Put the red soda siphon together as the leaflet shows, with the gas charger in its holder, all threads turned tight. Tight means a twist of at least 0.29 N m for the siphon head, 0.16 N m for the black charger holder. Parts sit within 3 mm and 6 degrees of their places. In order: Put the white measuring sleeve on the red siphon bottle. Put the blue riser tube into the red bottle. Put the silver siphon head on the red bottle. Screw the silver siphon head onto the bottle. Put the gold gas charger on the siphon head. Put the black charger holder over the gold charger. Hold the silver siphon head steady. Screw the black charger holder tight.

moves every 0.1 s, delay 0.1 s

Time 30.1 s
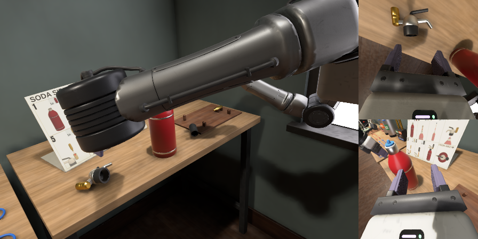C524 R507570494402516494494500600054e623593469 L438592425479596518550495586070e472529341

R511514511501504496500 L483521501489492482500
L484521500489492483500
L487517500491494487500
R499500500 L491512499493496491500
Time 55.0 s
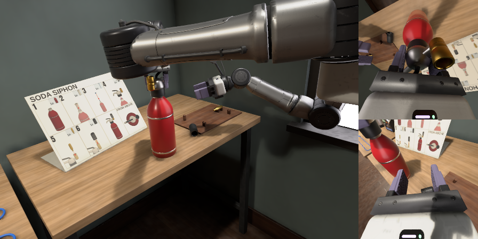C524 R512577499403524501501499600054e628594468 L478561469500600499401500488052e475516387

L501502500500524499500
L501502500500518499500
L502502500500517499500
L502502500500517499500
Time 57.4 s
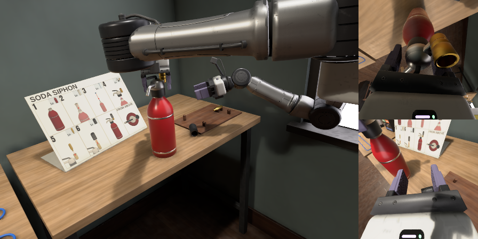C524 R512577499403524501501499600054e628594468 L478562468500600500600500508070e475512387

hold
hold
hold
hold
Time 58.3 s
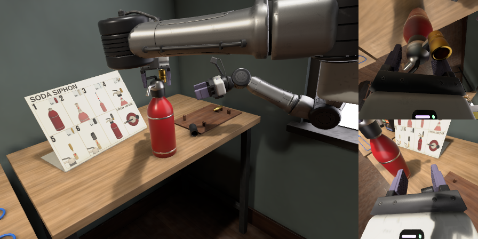C524 R512577499403524501501499600054e628594468 L478557469500600500600500508070e475511387

L499467502500488500500
L500476501499476500500
L500488500499463500500e501490501
L500496500500453500500
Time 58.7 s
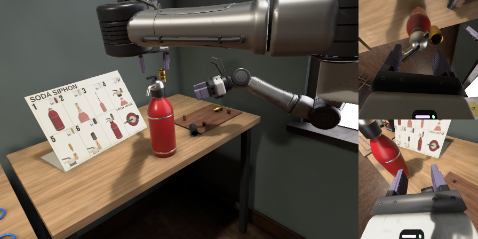C524 R512577499403524501501499600054e628594468 L478544470499600500594501534070e475505388

L499500499500449500500
L499500499500448500500
L499500500500448500500
L500500500500449500500e500499500
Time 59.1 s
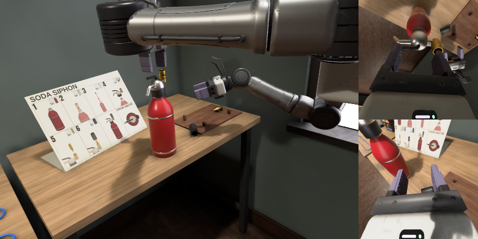C524 R512577499403524501501499600054e628594468 L478544469500600500543500590070e475504388

L500501500500448500500
L500500499500448500500
Re500501500 L500501499500448500500e500498499
L501500499500449500500
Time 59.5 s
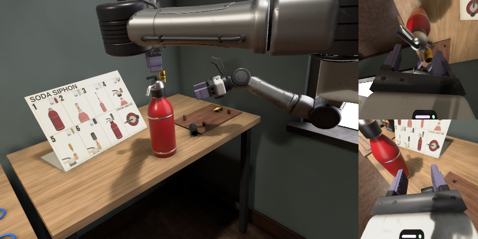C524 R512577499403524501501499600054e628594468 L478544469500600500467500594070e475504388

L500500499500448500500
L500500500500448500500
L500500500500448500500e500498500
L501500500500449500500
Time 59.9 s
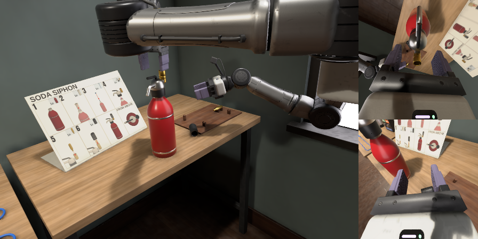C524 R512577499403524501501499600054e628594468 L478544469500600500410500543070e475504387

L501500500500448500500
L501500500500448500500e500498499
L500500500500448500500
L500499500500448500500
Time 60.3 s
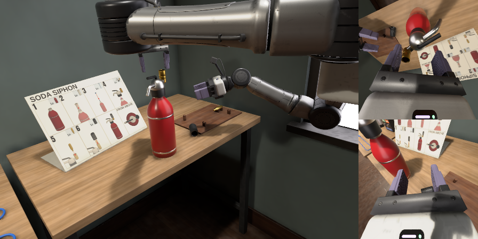C524 R512577499403524501501499600054e628594468 L478544469500600500406500467070e475503387

L500500500500448500500
L501500500501449500500e499499498
Re500499499 L501500500501448500500
L500500501500448500500e500499499
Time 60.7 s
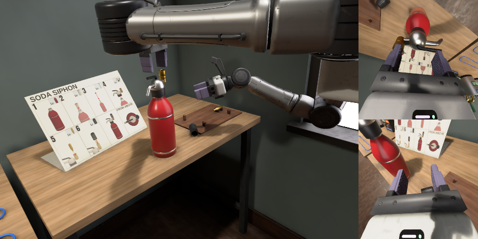C524 R512576499403524501501498600054e628593468 L478543469500600501457501410070e475503387

Re499503500 L500501501500449499500
L500499501500449500500e501496502
Re499504500 L500502500500448500500
L500498501500448500500
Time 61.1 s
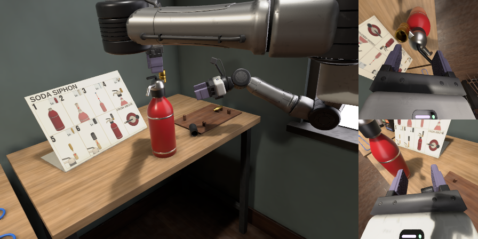C524 R512577499403524501501499600054e627595468 L478544469500600500534500406070e475503388

L499501501500451500500
L500506500500455500500
L500515500500468500500
L500524500500482500500
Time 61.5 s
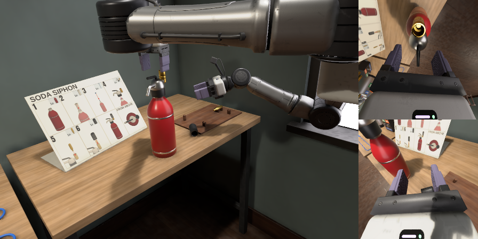C524 R512577499403524501501499600054e628594468 L478546469500600500587500450070e475503388

L501530500500492500500
L500531500
L500523500
L500513500500501500472
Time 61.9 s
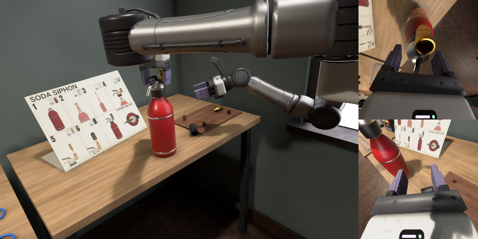C524 R512577499403524501501499600054e628594468 L478558469500600500592500460070e475510388

L500507500
hold
L500501500
hold
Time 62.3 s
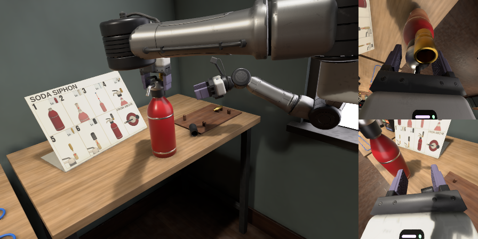C524 R512577499403524501501499600054e628594468 L478561469500600500591500459064e475512388

hold
hold
hold
hold
L500501500500507500500
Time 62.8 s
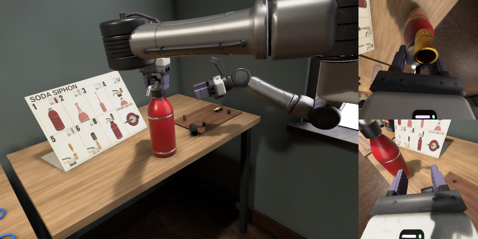C524 R512577499403524501501499600054e628594468 L478561469500600500591500459052e475512388

L500502500500517500500e500498500
L500502500500528500500
L500502500500537500500
L500502500501545500500
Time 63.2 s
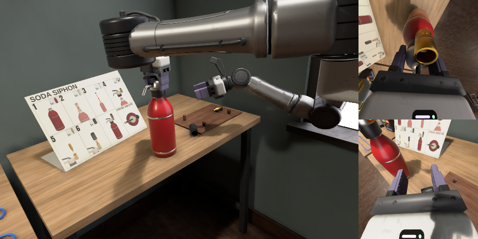C524 R512577499403524501501499600054e628594468 L478561469500600500574500433052e475511388

L500502500500550500500e500498500
Re499501501 L500502500500551500500
L500502500500551500500
L500502500500551500500e500500501
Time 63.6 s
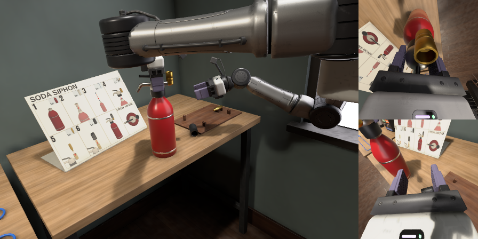C524 R512577499403524501501499600054e628593468 L478561469500600500509500400052e475511388

L500502500500551500500
L500502500500550500500
L500502500500551500500e500499500
L500502500500551500500
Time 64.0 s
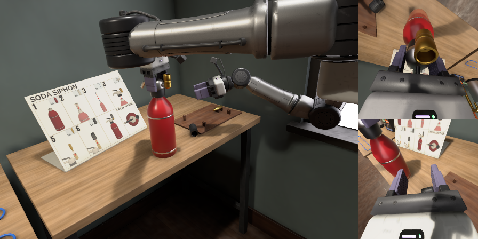C524 R512577499403524501501499600054e628594468 L478561469500600500437500422052e475511388

L500502500500551500500
L500502500500551500500e500500499
L500502500500551500500
L500502500500551500500
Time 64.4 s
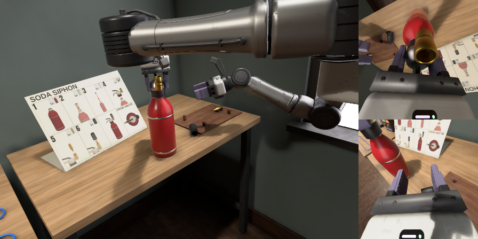C524 R512577499403524501501499600054e628594468 L478561469500600500401500488052e475510388

L501502500500552500500e500498500
L500502500500551500500
L500502500500551500500
L501502500500551500500
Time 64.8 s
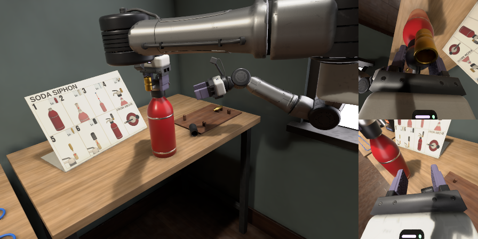C524 R512577499403524501501499600054e628595468 L478561469500600500421500561052e475510388

L500502500500551500500e500498500
L500502500500551500500
L500502500500551500500
L501502500500551500500
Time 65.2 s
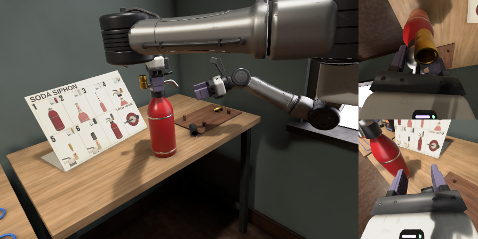C524 R512577499403524501501499600054e627595468 L478561469500600500486500599052e475510388

L500502500500551500500e500498500
Re501497499 L500502500500551500500
L500502500500551500500
L500502500500551500500
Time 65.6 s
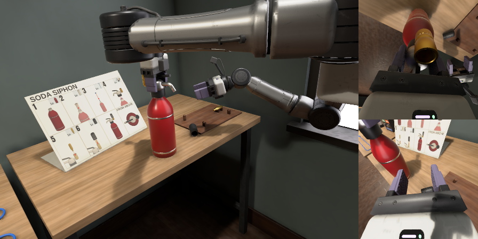C524 R512576499403523501501499600054e627594468 L478561469500600500559500580052e475509388

L500502500500550500500
L500502500500543500500
L500502500500534500518
L500502500500521500500
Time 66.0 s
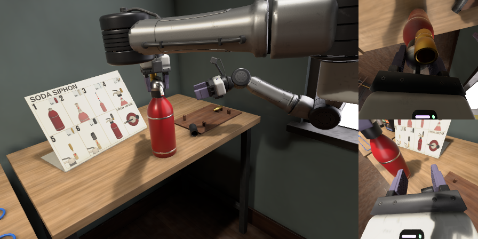C524 R512577499403524501501499600054e628594468 L478561469500600500597500524052e475510388

L500502500500509500500
L500502500500503500500
hold
hold
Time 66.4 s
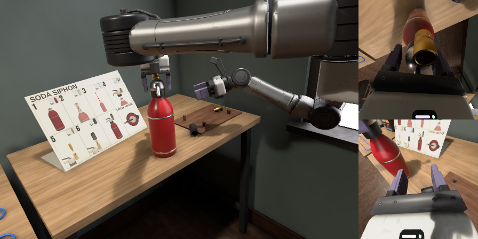C524 R512577499403524501501499600054e628594468 L478562469500600500600500509070e475510388

hold
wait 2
L500493500
L500485500
L500473500e499483500
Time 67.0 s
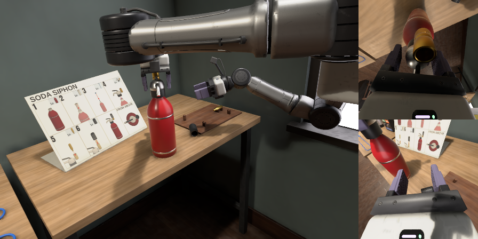C524 R512577499403524501501499600054e628594468 L478560469500600500600500510070e475510388

L500465500500497500500e500478500
L499466500500488500500
L499476500500476500500
L500487500500463500500
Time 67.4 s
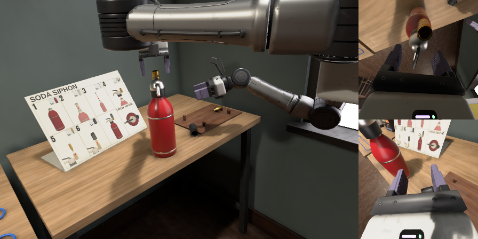C524 R512577499403524501501499600054e628594468 L478546469500600500597500522070e475502388

L500496500500454500500
L500500500500450500500e500498499
L499500500500448500500
L499500500500448500500e500497499
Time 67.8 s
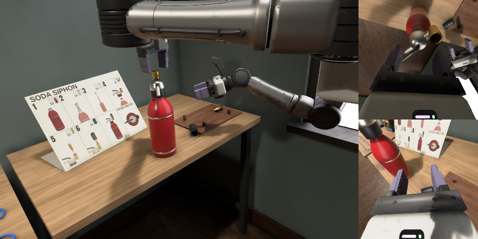C524 R512577499403524501501499600054e628594468 L478544469500600500560500580070e475500388

L500501499500448500500
L500500499500448500500
L500500499500448500500e500497499
L500500500500449500500
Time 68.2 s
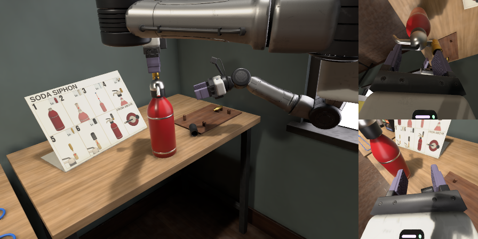C524 R512577499403524501501499600054e628594468 L478544469500600500485500599070e475500388

L500500500500448500500
L501500500500448500500e500498499
L501500499500448499500
L500499499500449500500e500496499
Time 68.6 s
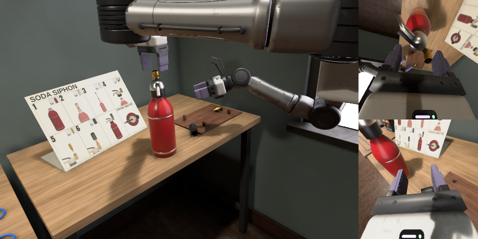C524 R512577499403524501501499600054e628594468 L478544469500600500420500560070e475499387

L500500500500448500500
L500500500500448500500
L500501500500448500500e500498499
L500500500500448500500
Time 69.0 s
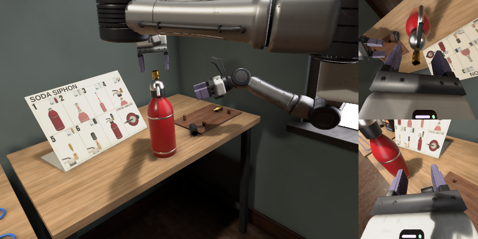C524 R512577499403524501501499600054e628594468 L478544469500600500401500485070e475498387

L501499500500449500500e501494501
L501500500500448500500
L501500500500448500500
L500500500500449500500
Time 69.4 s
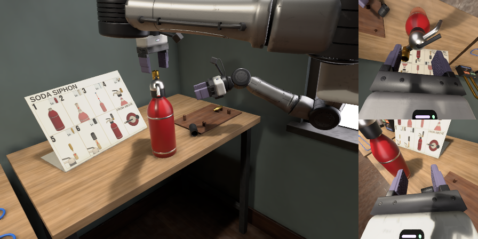C524 R512577499403524501501499600054e627594468 L478544469500600500441500419070e475496387

L500500501500448500500e501495500
L500500501501448500500
L500499501501449500500
L500500500500448500500
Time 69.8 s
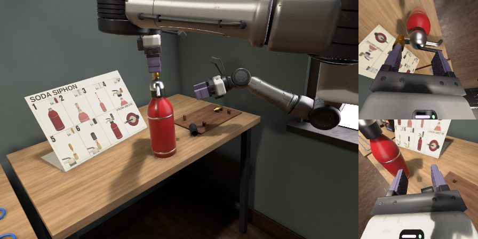C524 R512577499403524501501499600054e627595468 L478544469500600501515501401070e476495387

L500501500500448500500e501494501
L500502501500451500500
L500504501500455500500
L500515500500468500500
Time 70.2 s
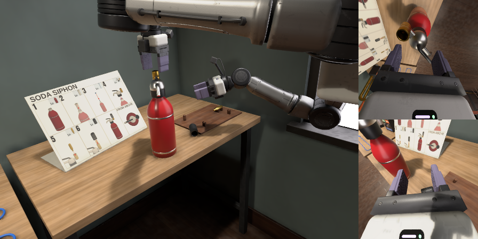C524 R512577499403524501501499600054e627594468 L478545470499600500579500439070e476494388

L500524500500482500500
L500530500500493500500
L500530500500498500500
L500523500e500509501
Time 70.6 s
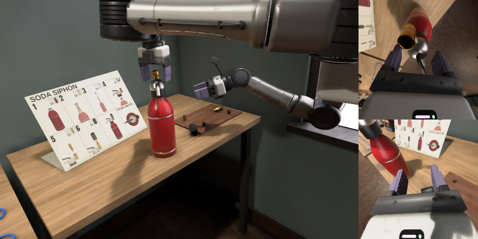C524 R512577499403524501501499600054e628594468 L478556470500600500592500460070e476498389

L500514500500500500472
L500506500
L500503500
hold
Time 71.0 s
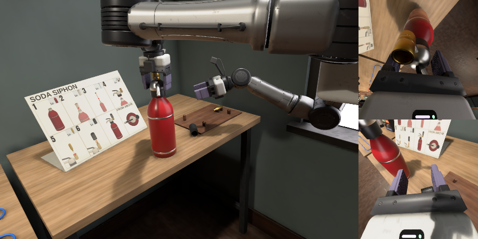C524 R512577499403524501501499600054e627594468 L478561470500600500592500460063e476501389

hold
hold
hold
hold
L500502499500507500500
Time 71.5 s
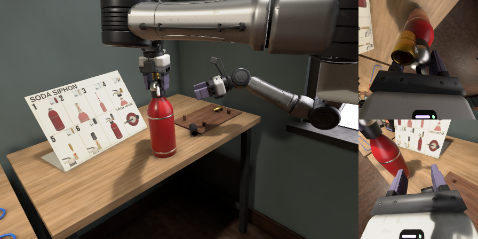C524 R512577499403524501501499600054e627594468 L478561470500600500592500460052e476502389

L500505499500519500500
L500508500500531500500
L500510499500539500500
L500512499500544500500
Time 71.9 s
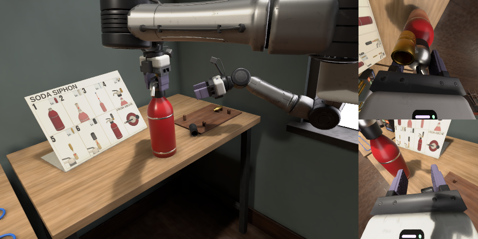C524 R512577499403523501501499600054e627594468 L478561470500600500573500432052e476502389

L500513499500546500500
L500512499500545500500
L500512500500545500500
L500512500500546500500
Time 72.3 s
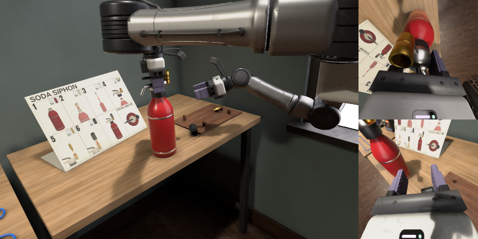C524 R512577499403524501501499600054e628594468 L478562470500600500514500401052e475505389

L501512499500546500500
L501512499501545500500
L501513499500545500500
L501513500500545500500
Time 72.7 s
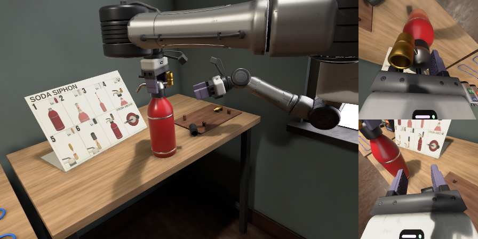C524 R512577499403524501501499600054e628594468 L478563469500600500449500414052e475507388

L501513500500546500500
L501514500500545500500
L501514499500545500500
L501513499500545500500
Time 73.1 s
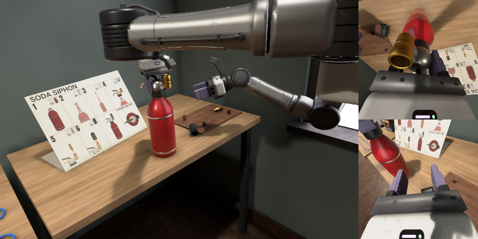C524 R512577499403523501501499600054e628594468 L478563470500600500406500466052e475508388

L501514499500546500500
L501514500500545500500
L501514500500545500500
L502513500500546500500
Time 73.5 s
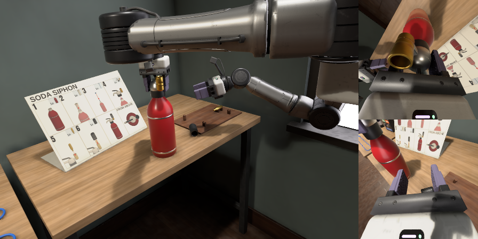C524 R512577499403523501501499600054e628594468 L478563470501600500405500532052e475509388

L502514499500546500500
L501514499500545500500
L501514499500545501500
L502513500500541501500
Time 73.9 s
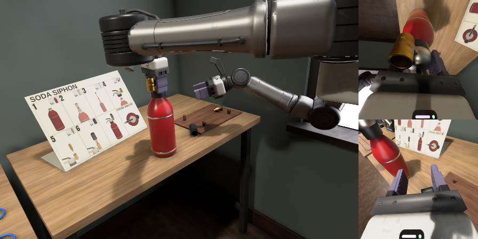C524 R512577499403523501501499600054e627594468 L478563470501600500447500585052e475510388

L501513500500535501500
L501514500500527501500
L501514500500520501500
L502514499500514500500
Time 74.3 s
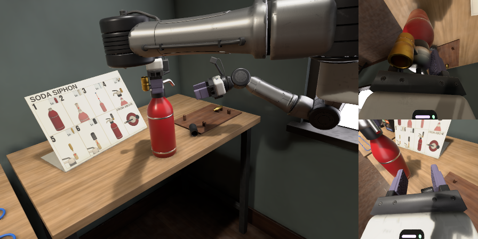C524 R512577499403523501501499600054e627594468 L478563470500600500492500600052e475511388

L502514499500510500500
L502514500500508500500
L501514500500508500500
L502514499500508500500
